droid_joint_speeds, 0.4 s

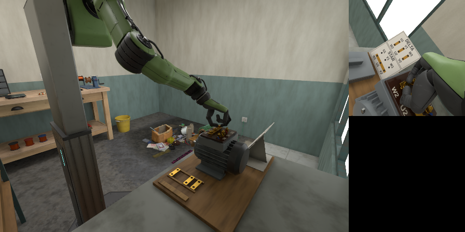R joints -23 49 93 -58 77, 334 -547 190, -4 -17 -98, 59 -80 12, 1, tips 18 35 106, 18 59 108, 7 43 66, -10 41 59. Torso joints 944. Base. Camera -271 -861 469, 68 66 -32, 70 -72 -1

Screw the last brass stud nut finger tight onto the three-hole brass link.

[0.52, -0.30, -0.21, -0.98, 0.82, 1.00, 0.000, 0.000, 0.000, 0.000, 0.000, 0.000, 0.000, 0.003, -0.007, 0.000, 0.002, -0.004, 0.000, 0.000, 0.000, 0.000]
